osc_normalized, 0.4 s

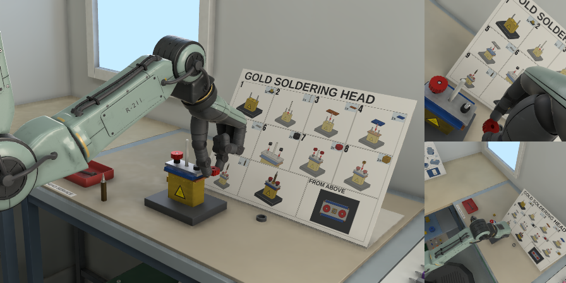R 553 56 980, 1 0 -100, 99 17 1, 8, tips 20 38 148, 21 77 149, 8 53 82, -13 49 73. Camera -101 -682 1360, 63 71 -32, 76 -65 4

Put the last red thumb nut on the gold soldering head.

[0.006, 0.279, 0.155, 0.000, 0.000, 0.000, 1.00, 0.000, 0.000, 0.000, 0.000, 0.000, 0.000, 0.000, 0.000, -0.020, 0.000, 0.009, -0.024]
